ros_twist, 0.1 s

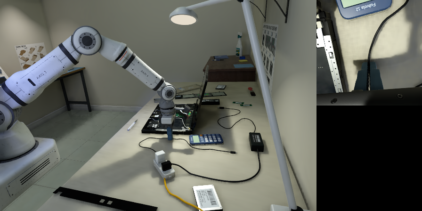R 411 -519 17, 0 0 -100, -100 -8 0, 3. Base. Camera -424 -766 505, 88 31 -35, 30 -95 -9

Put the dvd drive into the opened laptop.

twist: {linear: {x: 0.027, y: -0.018, z: 0.039}, angular: {x: 0.00, y: 0.00, z: 0.00}}
gripper: {position: 0.005}
cmd_vel: {linear: {x: 0.000, y: 0.000}, angular: {z: 0.00}}
